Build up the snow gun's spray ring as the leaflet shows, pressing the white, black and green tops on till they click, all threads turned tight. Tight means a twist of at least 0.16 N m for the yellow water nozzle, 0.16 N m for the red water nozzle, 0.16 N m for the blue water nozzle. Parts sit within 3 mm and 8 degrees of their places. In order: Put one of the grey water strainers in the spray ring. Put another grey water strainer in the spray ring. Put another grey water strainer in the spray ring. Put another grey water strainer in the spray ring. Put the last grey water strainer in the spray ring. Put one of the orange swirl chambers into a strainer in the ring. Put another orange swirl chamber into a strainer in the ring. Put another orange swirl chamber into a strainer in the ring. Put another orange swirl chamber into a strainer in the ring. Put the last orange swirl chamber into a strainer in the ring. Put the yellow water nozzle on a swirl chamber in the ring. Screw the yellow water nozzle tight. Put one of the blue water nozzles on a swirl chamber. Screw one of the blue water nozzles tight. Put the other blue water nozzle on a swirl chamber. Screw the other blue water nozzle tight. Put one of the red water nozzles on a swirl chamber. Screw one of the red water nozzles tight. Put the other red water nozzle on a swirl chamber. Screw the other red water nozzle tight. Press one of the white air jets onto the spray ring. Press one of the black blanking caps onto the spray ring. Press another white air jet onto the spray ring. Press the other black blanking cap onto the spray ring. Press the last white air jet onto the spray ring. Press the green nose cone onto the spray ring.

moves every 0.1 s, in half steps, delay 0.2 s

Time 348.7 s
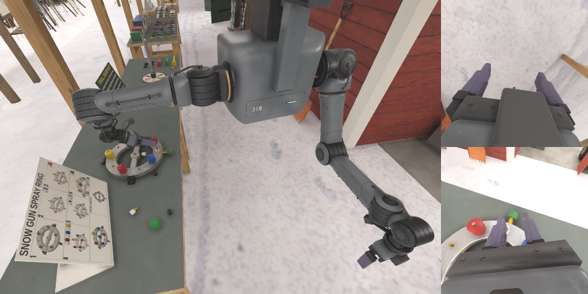C543 R409678452573560533557474422035e401582388 L627699313500600500404500473094e610654402

R506506455454464513500
R505504453456460515500
R506504450459458516500
R506506450461456516500
R505508453463456517500
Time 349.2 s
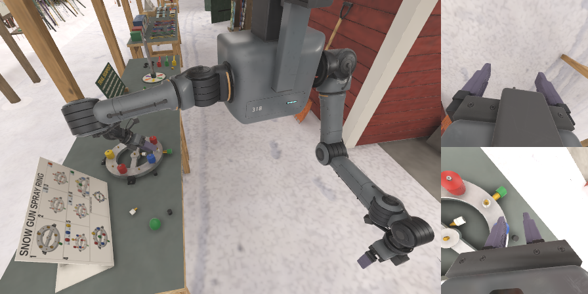C543 R411679438554581524582456464035e406580370 L627698313500600500404500473094e610654402

R504516455466454518500
R503524460468452520500e516504470
R501532468471450521500e510510483
R500536477475450522500
R496534485478448523500
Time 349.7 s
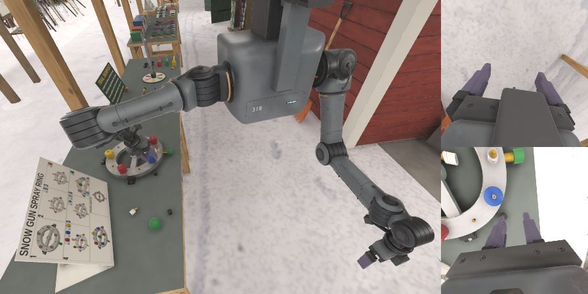C543 R412683426530595513593468517035e412579357 L627698313500600500404500473094e610654402

R495532489480448523500
R494530493482452524500
R495528497486456523500
R498518499494472514500
hold
